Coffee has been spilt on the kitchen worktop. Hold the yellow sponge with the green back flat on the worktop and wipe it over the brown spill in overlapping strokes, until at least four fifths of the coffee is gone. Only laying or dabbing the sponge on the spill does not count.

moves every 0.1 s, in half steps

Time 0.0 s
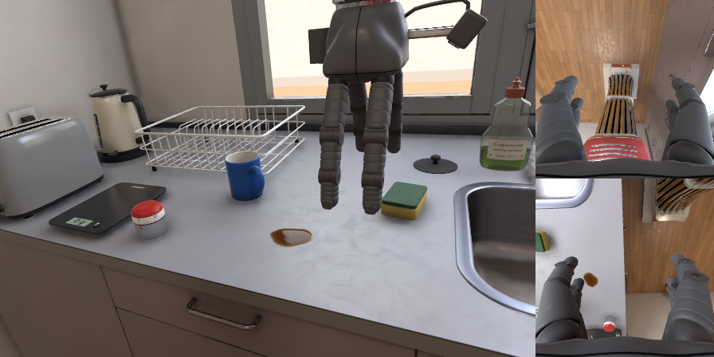C523 R521535334500600500458500409126t518426647i518574647m482574647r482426647e603473336 L445518261500600500542500591126t518574647i518426647m482426647r482574647e437471180

R501498498 L501498498
R505500506500506500500t500504500i500496500m500496500r500504500
R511502518500514500500t500507500i500493500m500493500r500507500
R519506535500524500500t500510500i500491500m500491500r500509500
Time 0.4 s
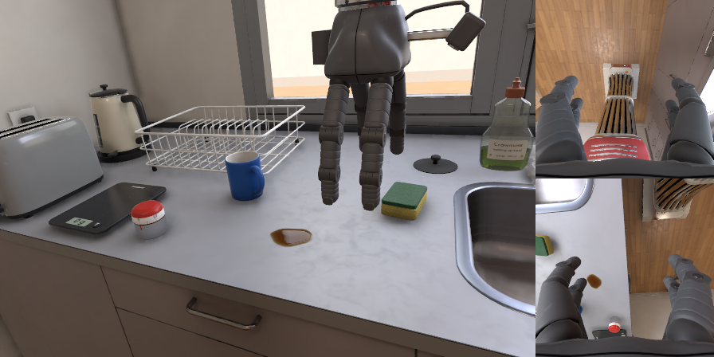C523 R522535337500600500452500412120t518432647i518568647m482568647r482432647e604473335 L445518261500600500542500591126t518574647i518426647m482426647r482574647e437471180

R526510548500532500500t500510500i500490500m500490500r500510500
R530512553500536500500t500508500i500490500m500490500r500510500
R530512553500538500500t500506500i500489500m500489500r500511500
R529512555502538501500t500505500i500489500m500489500r500511500
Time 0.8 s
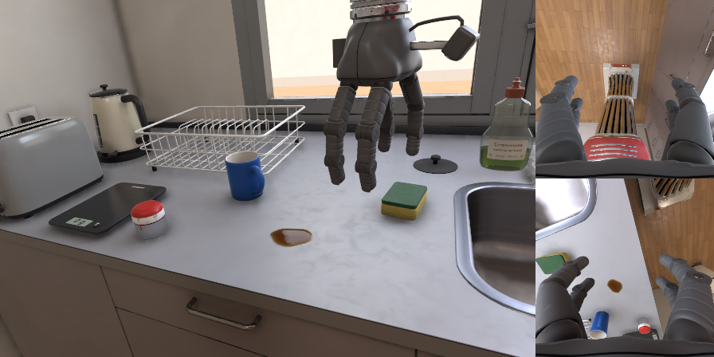C523 R528538348500600499431499428096t518443647i518555647m482555647r482445647e607470332 L445518261500600500542500591126t518574647i518426647m482426647r482574647e437471180

R529512555503538500500t500506500i500491500m500491500r500509500
R530512556501538498500t500507500i500496500m500496500r500504500
R530512553500536500500t500503500i500500499m500500499r500500499
R529512555500538500500t500505500i500486499m500486499r500513499
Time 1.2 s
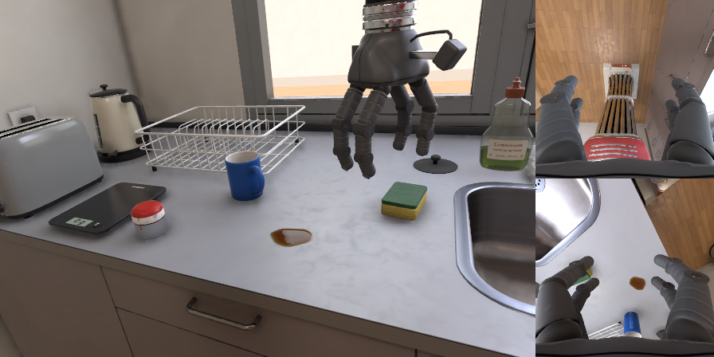C523 R534542360500600500414499450084t518449647i518549647m482549647r482451647e609469330 L445518261500600500542500591126t518574647i518426647m482426647r482574647e437471180

R530510553501538498500t500498500i500499500m500499500r500501500
R530512553501538498500t500501499
R529512555502538501500t500504500i500499500m500499500r500502500e496494499
R529512555502538501500t500503500i500502500m500502500r500498500
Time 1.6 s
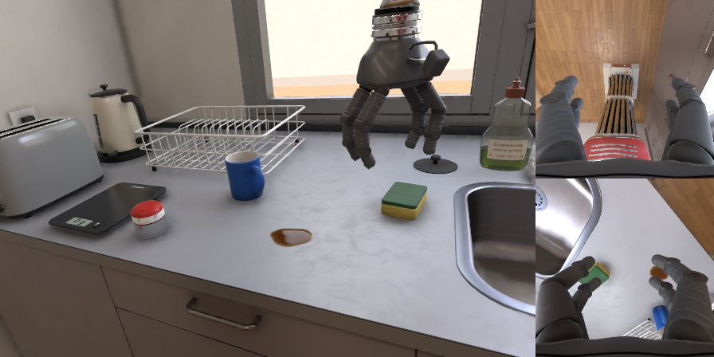C523 R540545372500600500403500476077t518452647i518545647m482545647r482455647e609468330 L445518261500600500542500591126t518574647i518426647m482426647r482574647e437471180

R530512556500538500500i500502500m500502500
R527512553500536500500
R530514553501538498500
R528516552501538498500
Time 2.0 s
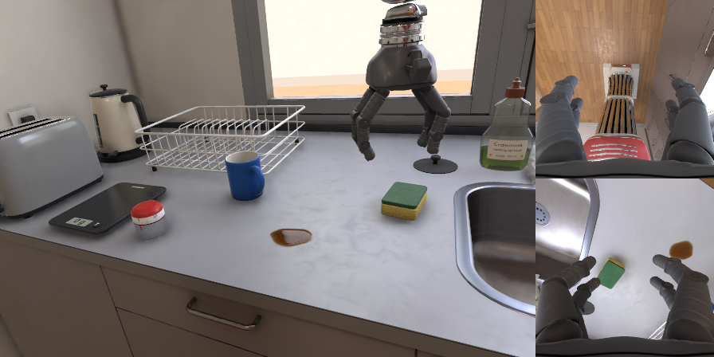C523 R546548383500600500400500503079t518452647i518547647m482547647r482453647e607470332 L445518261500600500542500591126t518574647i518426647m482426647r482574647e437471180

R528516552502538501500
R528520552502536501500
R530520553501538498500
R527524551501538498500
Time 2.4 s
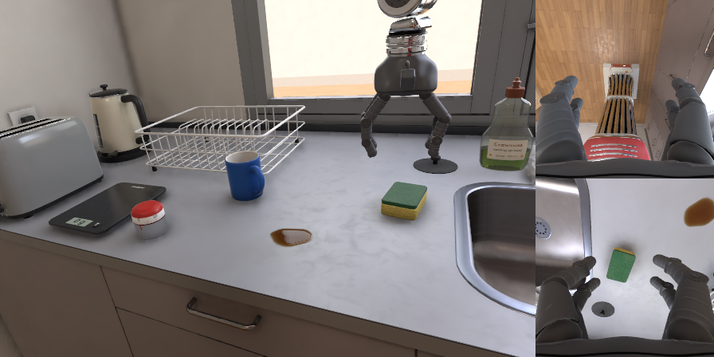C523 R552552394500600500405500531079t518452647i518548647m482548647r482453647e605474335 L445518261500600500542500591126t518574647i518426647m482426647r482574647e437471180

R525528549500538500500
R523530543500534500500
R521528536500530500500
R516522525503524500500
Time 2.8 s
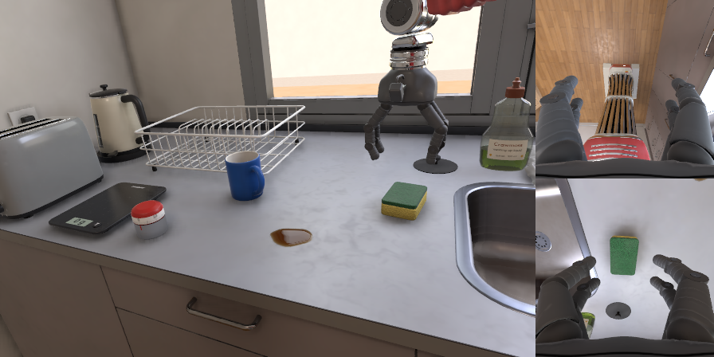C523 R556559403500600499415500552079t518452647i518548647m482548647r482453647e603480338 L445518261500600500542500591126t518574647i518426647m482426647r482574647e437471180

R511516516503516500500
R506508509500510500500
R502502504500504500500
hold
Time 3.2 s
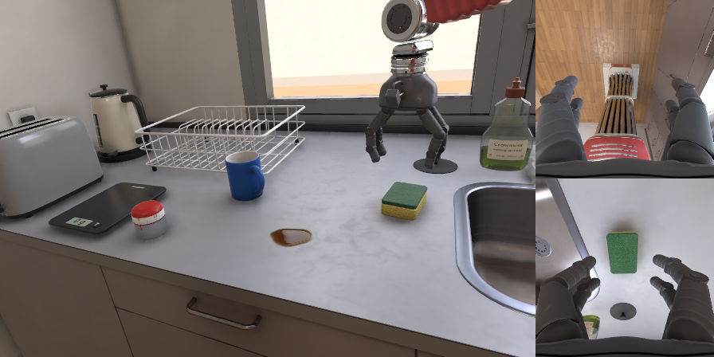C523 R557561405500600500418500558079t518452647i518548647m482548647r482453647e602482339 L445518261500600500542500591126t518574647i518426647m482426647r482574647e437471180

hold
hold
hold
hold
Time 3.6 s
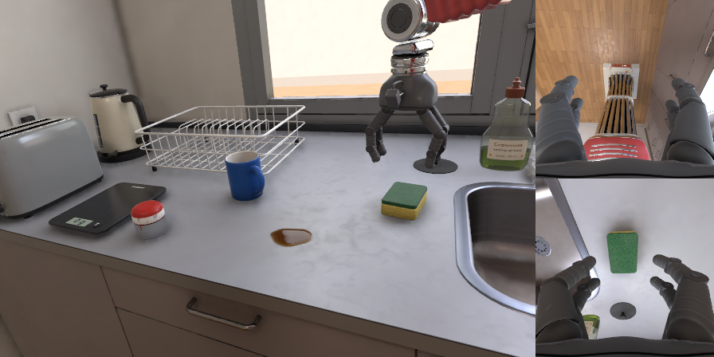C523 R557561405500600500418500557079t518452647i518548647m482548647r482453647e602482339 L445518261500600500542500591126t518574647i518426647m482426647r482574647e437471180

R501496498
hold
hold
hold
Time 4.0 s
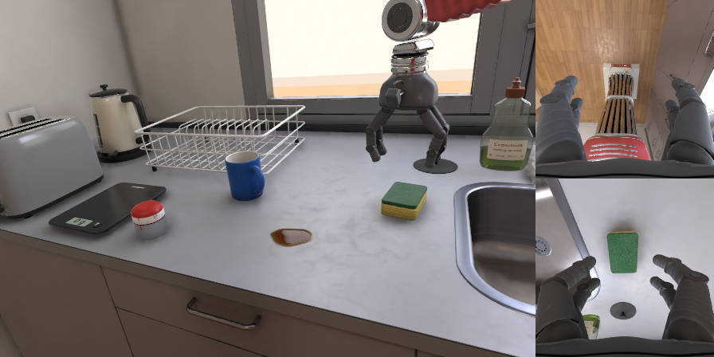C523 R557561405500600500418500557079t518452647i518548647m482548647r482453647e602482339 L445518261500600500542500591126t518574647i518426647m482426647r482574647e437471180

R501518498
R503540500
R504556498500502500500
R506560499
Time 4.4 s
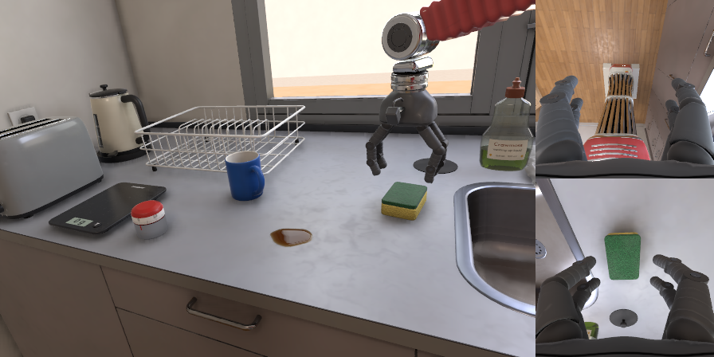C523 R557570405500600500419500558079t518452647i518548647m482548647r482453647e602485340 L445518261500600500542500591126t518574647i518426647m482426647r482574647e437471180

R504562498500502500500
R503560500t500502500i500499500m500499500r500501500
R503548500t500505500i500495500m500495500r500505500
R503534500t500508500i500492500m500492500r500508500
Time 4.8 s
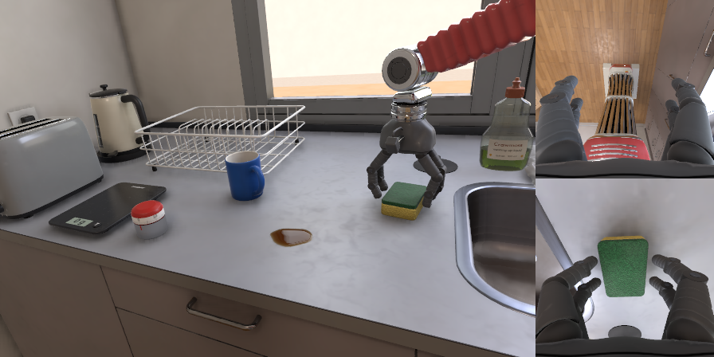C523 R558581404500600500419500559074t518456647i518545647m482545647r482455647e600491342 L445518261500600500542500591126t518574647i518426647m482426647r482574647e437471180

R501516498t500510500i500489500m500489500r500511500
Rt500511500i500489500m500489500r500511500
Rt500507500i500493500m500493500r500507500
Rt500504499i500493499m500493499r500507499
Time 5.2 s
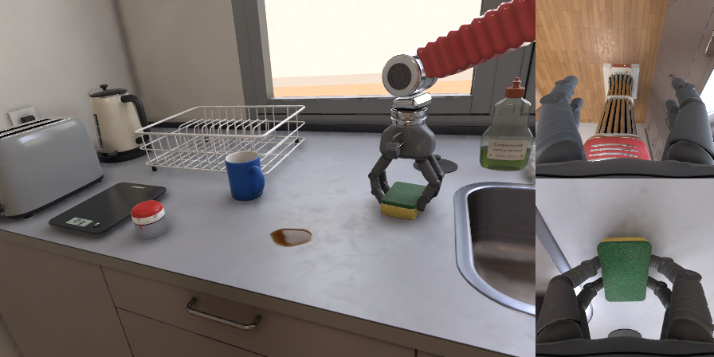C523 R558583404500600500419500559056t518465647i518537647m482537647r482464647e600492342 L445518261500600500542500591126t518574647i518426647m482426647r482574647e437471180

Rt500508498i500487498m500487498r500513498
hold
Rt500508499i500489498m500489498r500511498
Rt500508499i500490498m500489498r500511498
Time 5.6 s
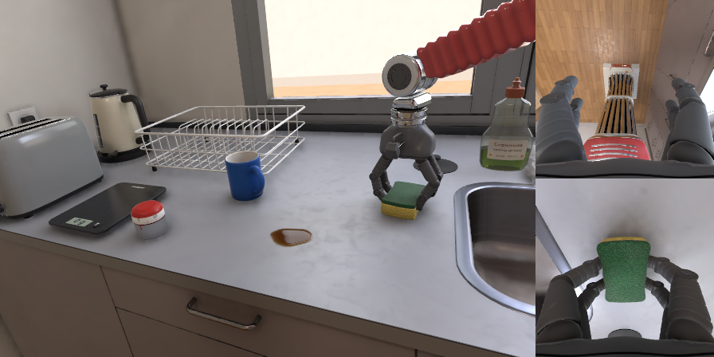C523 R558583404500600500419500559046t518469646i518531646m482531646r482469646e600492342 L445518261500600500542500591126t518574647i518426647m482426647r482574647e437471180

R500494500i500490498
R495474496t500507499i500490498m500490498r500510498
R487456490t500507499i500490498m500490498r500510498
R460450470500496500500e499466494
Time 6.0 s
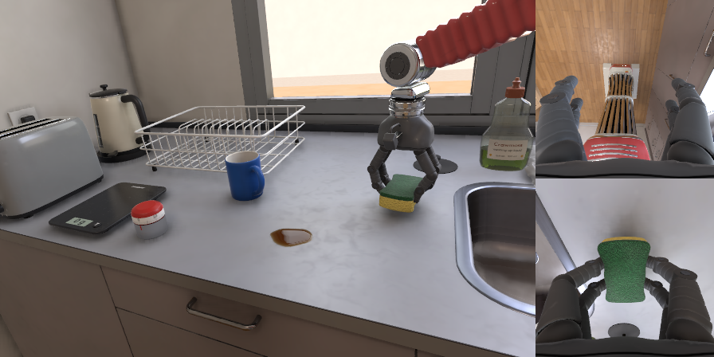C523 R555577403500600500419500558042t518471646i518529646m482529646r482471646e601490341 L445518261500600500542500591126t518574647i518426647m482426647r482574647e437471180

R433460449500494500500m500492499e498476496
R416476439500494500500t500504499i500493499m500493499r500507499e493496502
R410490437499494502500i500495499m500495499r500505499
R410498434499494502500t500502500i500496500m500496500r500504500
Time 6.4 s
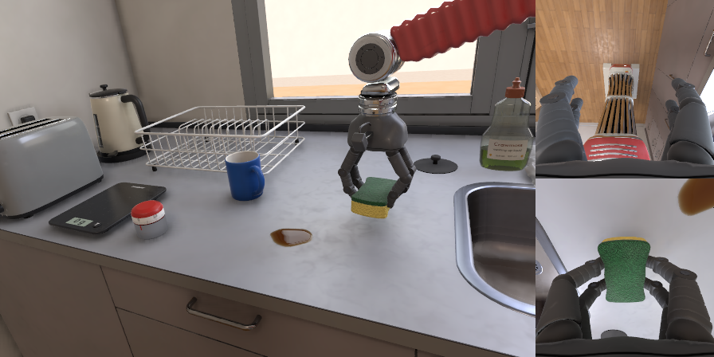C523 R538573390500600500416500554042t518471646i518529646m482529646r482471646e599488342 L445518261500600500542500591126t518574647i518426647m482426647r482574647e437471180

R408500433500494500500t500502500i500497500m500497500r500503500
R408506433500494500500
R413514439499494502500m500496499r500504499
R437528457
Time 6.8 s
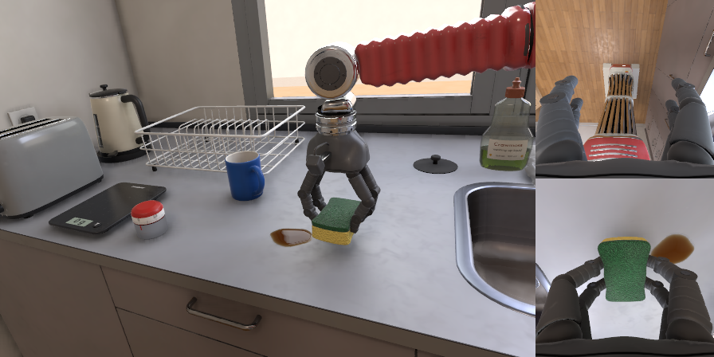C523 R519576377500600500414500551046t518470647i518531647m482531647r482469647e595507344 L445518261500600500542500591126t518574647i518426647m482426647r482574647e437471180

R461542473500498500500
R482542484500498500500t500504499i500493499m500493499r500507499
R493532492t500505499i500492498m500491498r500508498
R501514498t500506499i500491498r500509498
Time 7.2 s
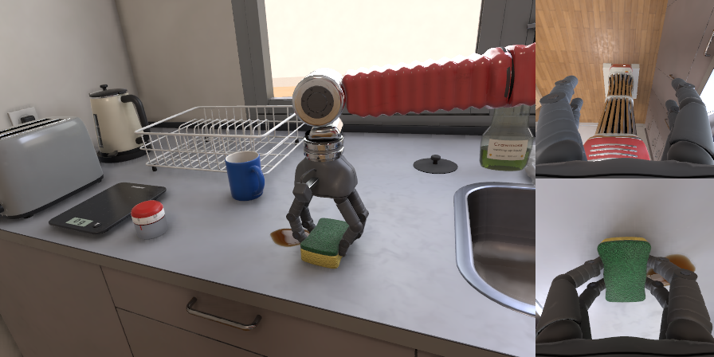C523 R515583374500600500413500550045t518470647i518530647m482530647r482470647e591518344 L445518261500600500542500591126t518574647i518426647m482426647r482574647e437471180

hold
Ri500493499r500507499
Rt500504499m500494499r500506499
R499500502t500503499i500495499m500495499r500505499
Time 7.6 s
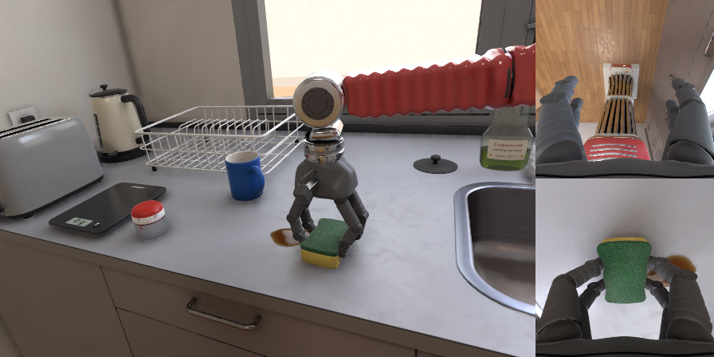C523 R515584374500600500413500550044t518470647i518530646m482530646r482470646e591518344 L445518261500600500542500591126t518574647i518426647m482426647r482574647e437471180

R486500509r500504499
R468500519
R451502528t500506499i500492499m500492499r500509499
R442500534t500509498i500489498m500489498r500512498
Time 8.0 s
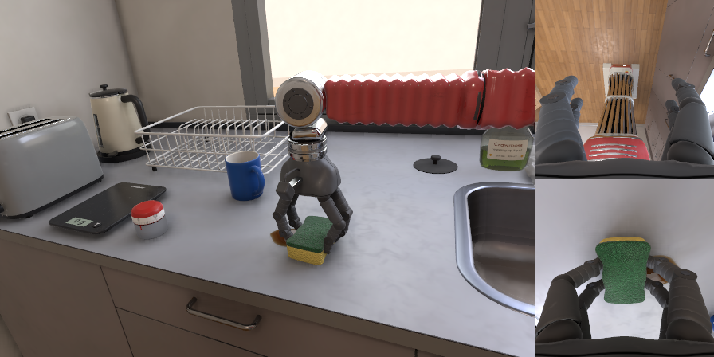C523 R508584379500600499414501550044t518469647i518529646m482529646r482470646e584526344 L445518261500600500542500591126t518574647i518426647m482426647r482574647e437471180

R437500537i500489498m500489498r500513498
R434500538t500507499i500491498m500491498r500510498
R437500537t500505500i500494499m500494499r500507499
R439500537t500504499i500496499m500496499r500505499
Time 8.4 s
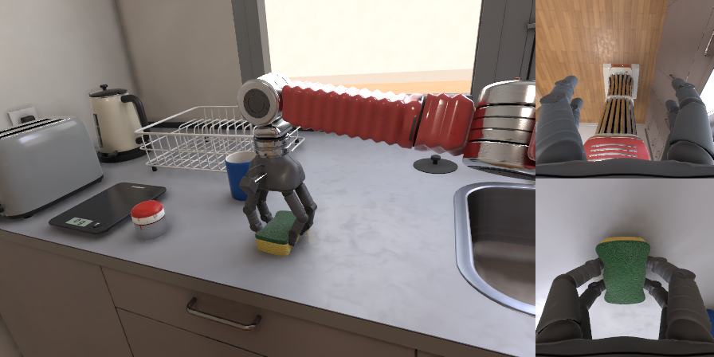C523 R495584386501600499414501550041t518471647i518528646m482528646r482471647e566534344 L445518261500600500542500591126t518574647i518426647m482426647r482574647e437471180

R449500534t500503499i500497499m500497499r500504499
R463500532i500497500m500497500
R499500514t500503500i500497500m500497500r500504500
R534500495t500505499i500495499m500495499r500506499
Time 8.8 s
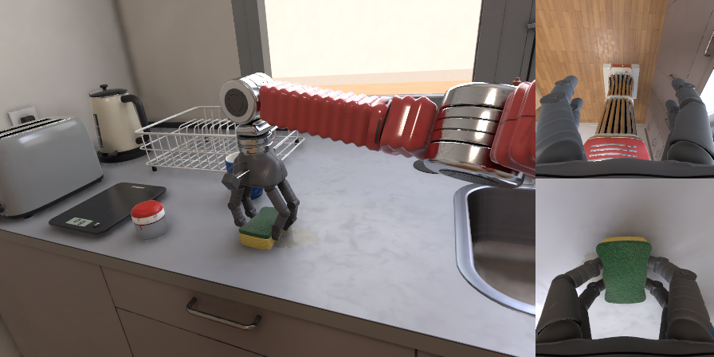C523 R490584390500600499413501550045t518470647i518531647m482530647r482469647e555533343 L444518261500600500542500591126t518574647i518426647m482426647r482574647e437471180

R560502478t500506499i500493499m500493499r500508499
R570502468502500501500
R572500462r500507499
R572500462t500503500i500494499m500494499r500505499
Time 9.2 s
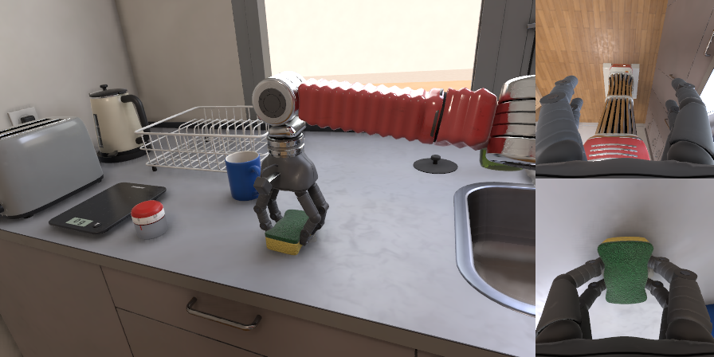C523 R503584384499600501413499550043t518471646i518531647m482531647r482471647e572532344 L445518261500600500542500591126t518574647i518426647m482426647r482574647e437471180

R567502468r500504499
R554500478t500502499i500495499m500495499r500503499
R519500502t500502499m500496499
R483502522t500502500i500495500r500503500
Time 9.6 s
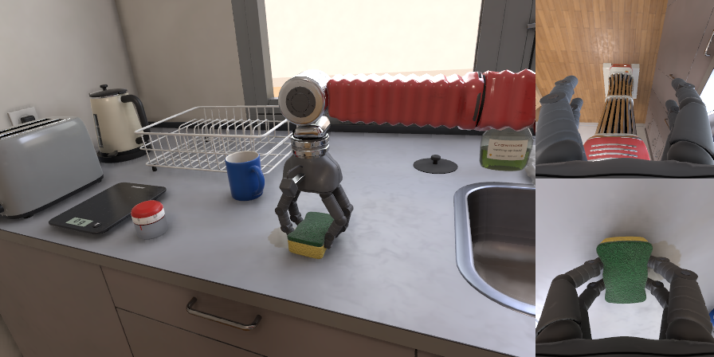C523 R510584382500600501413499550046t518469646i518531647m482531647r482469647e584527344 L445518261500600500542500591126t518574647i518426647m482426647r482574647e437471180

R455502536t500505499i500493499m500493499r500507499
R440502540t500509499i500488498m500488498r500512498
R433502539t500510498i500487497m500487497r500514497
R434500538i500489498m500489498r500512498
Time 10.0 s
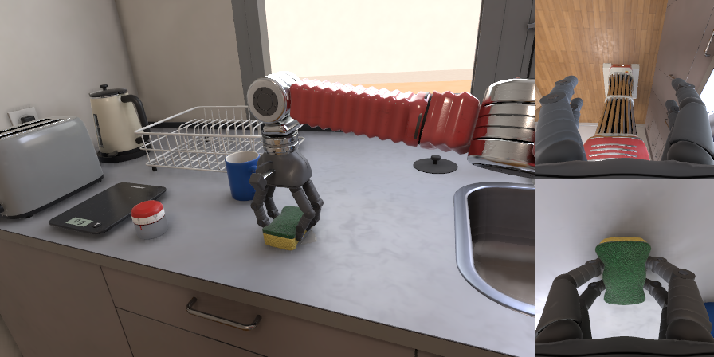C523 R498584390500600500413500550040t518471647i518527646m482527646r482472646e567533344 L445518261500600500542500591126t518574647i518426647m482426647r482574647e437471180

R444500538t500505499i500494499m500494499r500508499
R462500534t500504499i500496499m500496499r500506499
R499500514t500503499i500497499m500497499r500505499
R539502492t500503500i500498500m500498500r500504500
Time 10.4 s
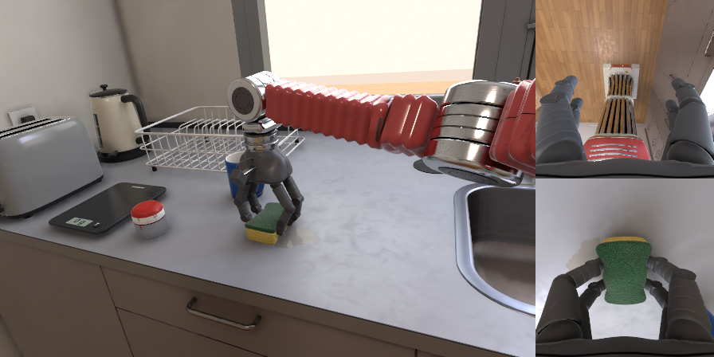C523 R492584394500600500413500550042t518471646i518529646m482529646r482471647e555533343 L444518261500600500542500591126t518574647i518426647m482426647r482574647e437471180

R567502475t500503500r500503500
R576500463t500502500i500496500m500496500
R580502458
R578502457i500495499m500495499r500503499
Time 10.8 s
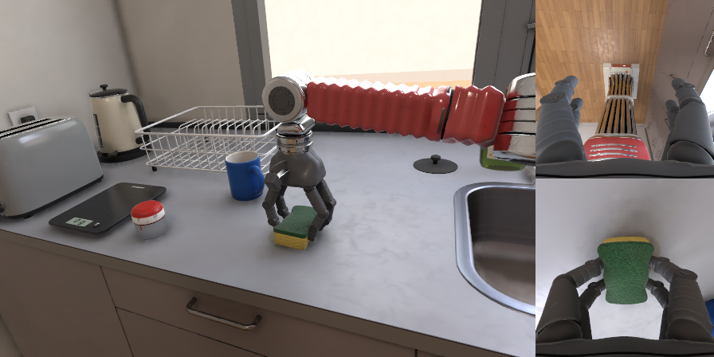C523 R507584387499600501413499550045t518471647i518532647m482532647r482470647e574532344 L445518261500600500542500591126t518574647i518426647m482426647r482574647e437471180

R572500459i500495499m500495499
R558500466
R534502478
R514502491t500503499i500492499m500493499r500505499
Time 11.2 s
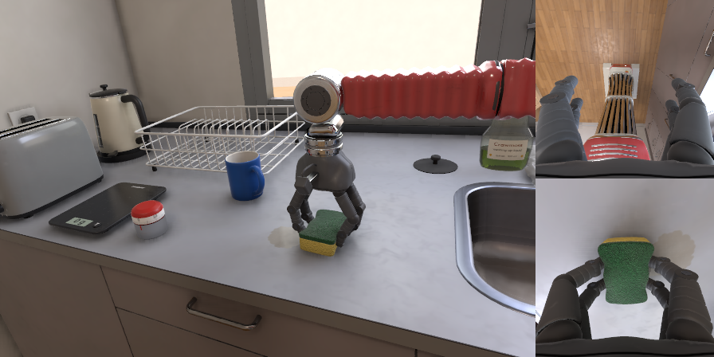C523 R516584382499600501413499550046t518471647i518533647m482532647r482470647e589523344 L445518261500600500542500591126t518574647i518426647m482426647r482574647e437471180

Rt500504499m500492499r500506499
Ri500491499m500491499r500507499
R503494500500500500500t500505499i500490498m500490498r500508499
R507478500498500499500r500507499
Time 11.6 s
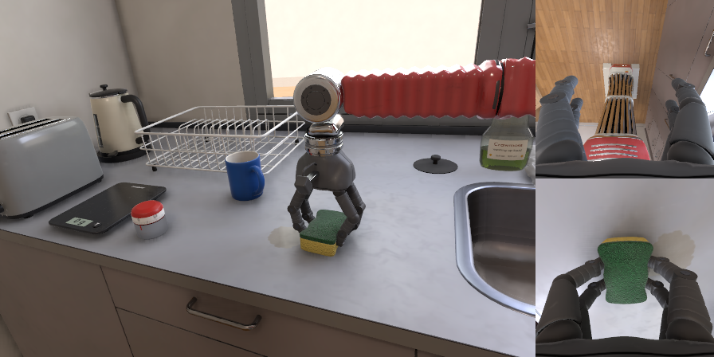C523 R516583382499600501414499550044t518471647i518531647m482531647r482471647e589523344 L445518261500600500542500591126t518574647i518426647m482426647r482574647e437471180

R515460504t500504499i500492498m500492498r500506499
R538448516500502500500i500494499m500494499r500505499
R563446530500504500500t500503499i500495499m500495499r500504499
R575462540500506500500t500503500m500496500e535364497 Le500500500
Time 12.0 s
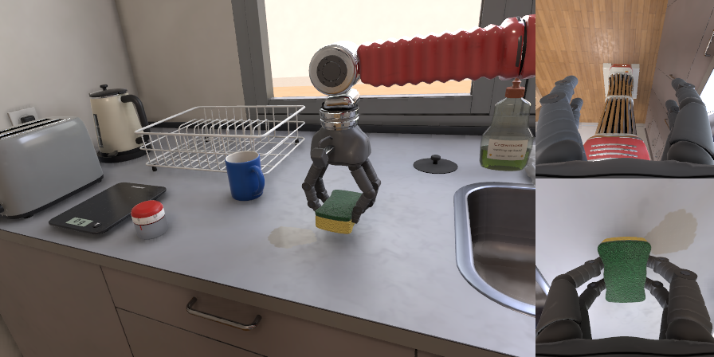C523 R525574387500600500414500552045t518470646i518531647m482530647r482470647e594511344 L445518261500600500542500591126t518574647i518426647m482426647r482574647e437471180

R577482541500506500500e519370495
R583494543500506500500t500506499i500492499m500492499r500508499e514398488
R589498548500506500500e510428487
R592502550500506500500
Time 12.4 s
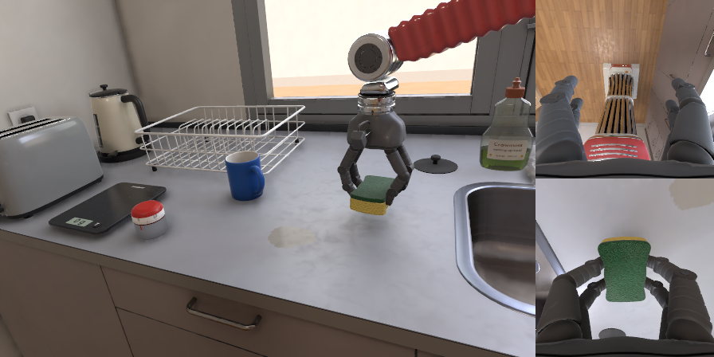C523 R543573396500600500417500556044t518470647i518530647m482530647r482470647e598488342 L445518261500600500542500591126t518574647i518426647m482426647r482574647e437471180

R592506547500506500500t500504499i500494499m500493499r500506499
R577518541500506500500i500495499m500495499r500505499
R554534528t500503499r500504499
R529540515500502500500i500496499m500496499
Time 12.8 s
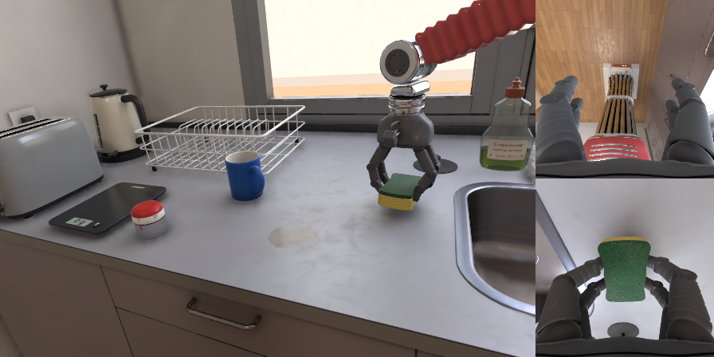C523 R557579404500600500419500558045t518470647i518531647m482531647r482470647e600487341 L445518261500600500542500591126t518574647i518426647m482426647r482574647e437471180

R514534505r500504499
R504520501i500494499m500494499r500506499
Rt500507499i500490498m500490498r500510498
Rt500508499i500488498m500488498r500512498
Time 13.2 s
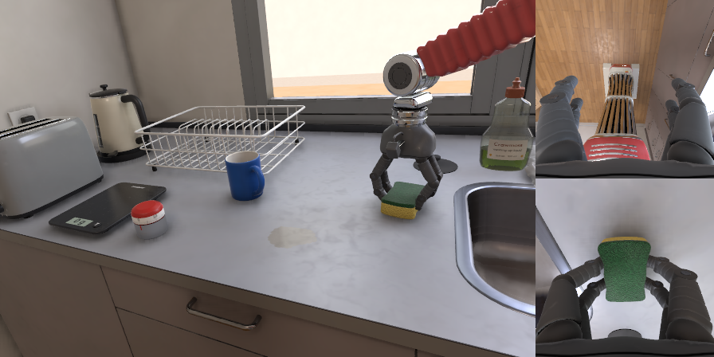C523 R558583404500600500419500559044t518470647i518530647m482530647r482470647e599490342 L445518261500600500542500591126t518574647i518426647m482426647r482574647e437471180

hold
Rt500505499i500492498m500492498r500507498
Ri500494499m500494499r500506499
Rt500502499i500496499m500496499r500503499
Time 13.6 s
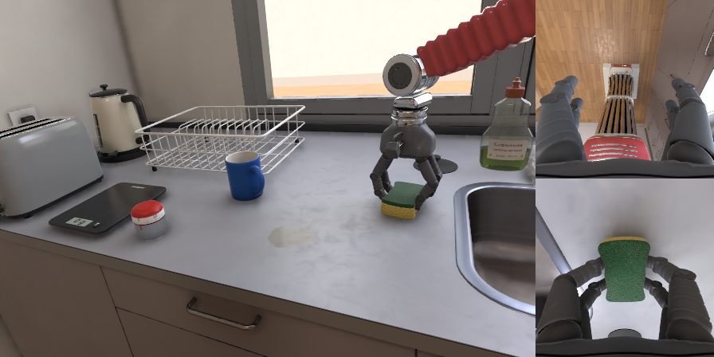C523 R558583404500600500419500559042t518471647i518529647m482529647r482471647e599490342 L445518261500600500542500591126t518574647i518426647m482426647r482574647e437471180

Rt500495500i500503500m500503500r500496500
Rt500489500i500510500m500510500r500489500
Rt500489500i500511500m500511500r500489500
Rt500492499i500509499m500509499r500492499
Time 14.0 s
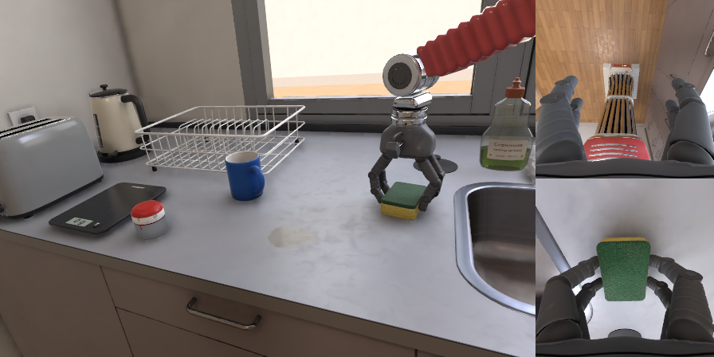C523 R558583404500600500419500559064t518459647i518539647m482539647r482460647e599490342 L445518261500600500542500591126t518574647i518426647m482426647r482574647e437471180

Rt500496500
Rt500499500i500502500m500502500r500499500
hold
R501486498t500497500i500503500m500503500r500496500
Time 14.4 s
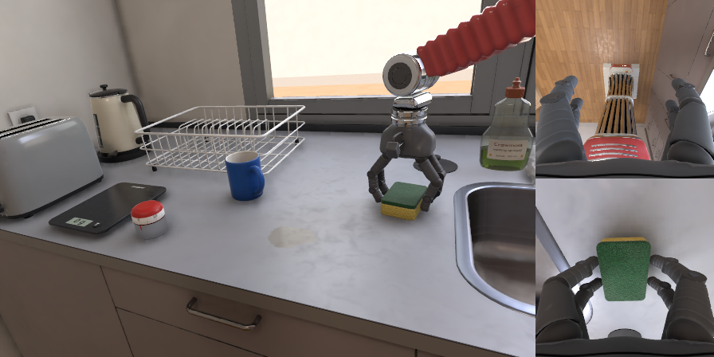C523 R558583404500600500419500559070t518457647i518543647m482543647r482457647e599490342 L445518261500600500542500591126t518574647i518426647m482426647r482574647e437471180

R501468498t500493500i500507500m500507500r500493500
R502442494r500493500
R501418488
R503404480
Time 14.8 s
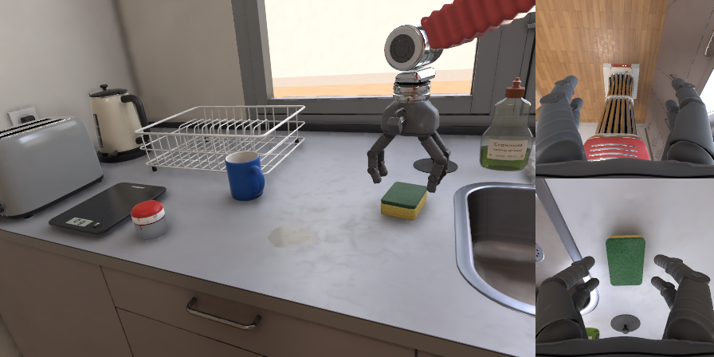C523 R558570403500600500419499559083t518450647i518549647m482549647r482451647e601482340 L445518261500600500542500591126t518574647i518426647m482426647r482574647e437471180

R503406467
R503418462
R504440468
R503462480
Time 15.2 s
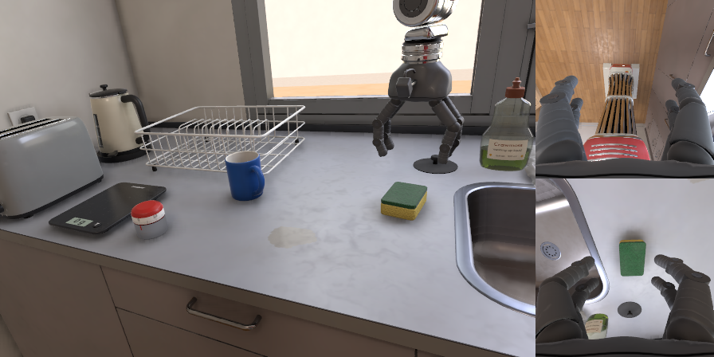C523 R558555396500600501419499559083t518450647i518550647m482550647r482450647e604470334 L445518261500600500542500591126t518574647i518426647m482426647r482574647e437471180

hold
R501496498
hold
hold
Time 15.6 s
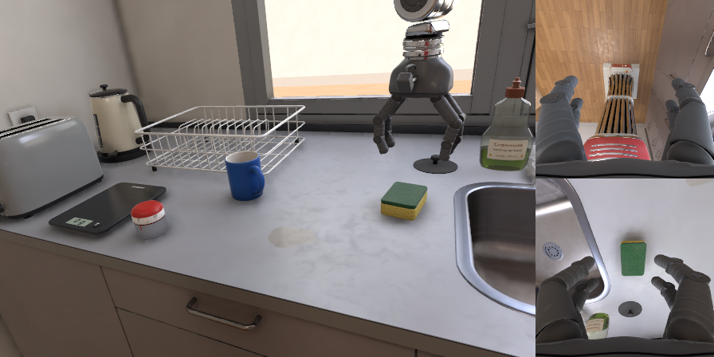C523 R558554396500600500419500559083t518450647i518550647m482550647r482450647e605469333 L445518261500600500542500591126t518574647i518426647m482426647r482574647e437471180

hold
hold
hold
hold
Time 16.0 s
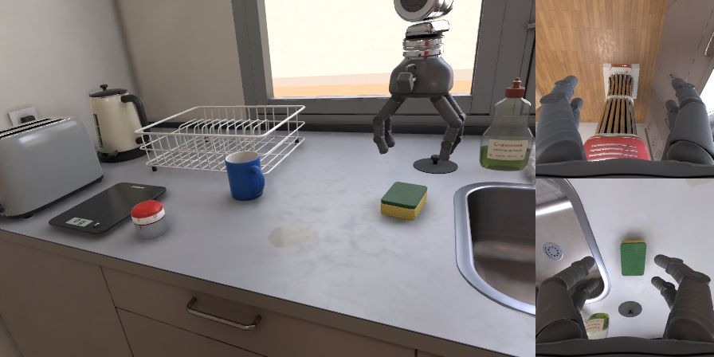C523 R558554396500600500419500559083t518450647i518550647m482550647r482450647e605469333 L445518261500600500542500591126t518574647i518426647m482426647r482574647e437471180

hold
hold
hold
hold
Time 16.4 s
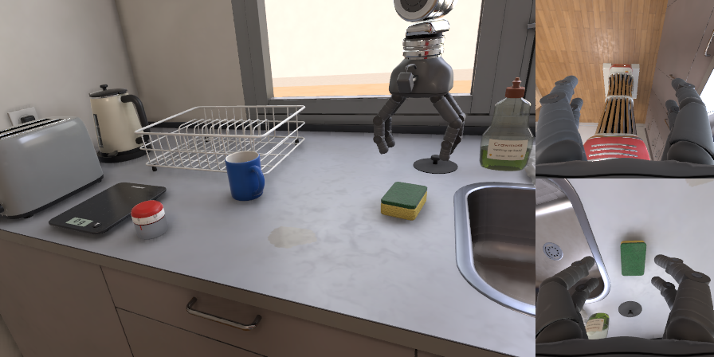C523 R558554396500600500419500559083t518450647i518550647m482550647r482450647e605469333 L445518261500600500542500591126t518574647i518426647m482426647r482574647e437471180

hold
hold
hold
hold
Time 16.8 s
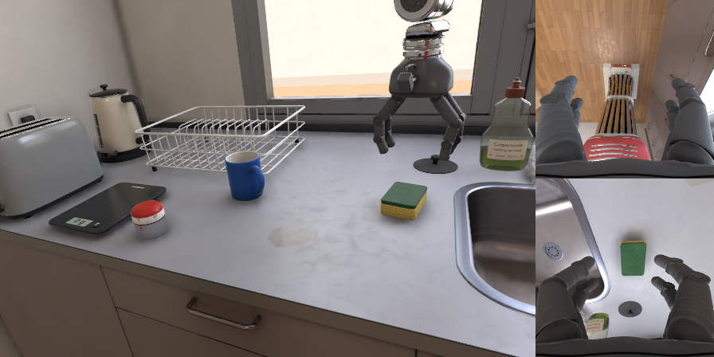C523 R558554396500600500419500559083t518450647i518550647m482550647r482450647e605469333 L445518261500600500542500591126t518574647i518426647m482426647r482574647e437471180

done
